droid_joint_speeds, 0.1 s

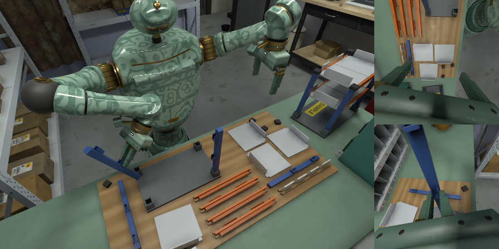R joints 131 35 -123 134 -144 134 112, 396 -280 236, 24 -67 -70, -94 -33 -1, 15. L joints 130 48 -87 98 -121 145 -104, 440 250 407, -1 -1 -100, -98 22 1, 110. Torso joints 300. Base. Camera 860 -243 813, -64 29 -71, 45 89 -5

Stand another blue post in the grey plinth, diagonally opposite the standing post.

[-0.25, -1.16, -0.20, -0.33, 0.70, 0.43, 1.02, 1.00, 0.00, -0.01, 0.00, -0.01, 0.00, 0.00, -0.01, 0.00, -0.002, 0.000, 0.000, 0.00]
